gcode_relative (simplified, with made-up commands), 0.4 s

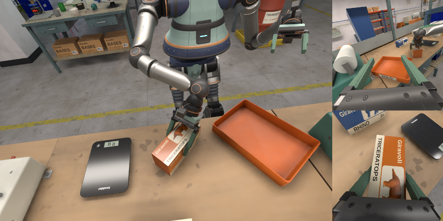R 617 -228 854, 41 -45 -79, -73 -69 1, 77. L 419 229 1062, 82 -55 -16, -57 -81 -13, 80. Camera 910 -249 1377, -67 1 -74, 12 99 -10

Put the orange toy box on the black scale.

T1 G91 G1 X0.1 Y0.2 Z-0.7 A0.0 B0.0 C0.0 S72.2
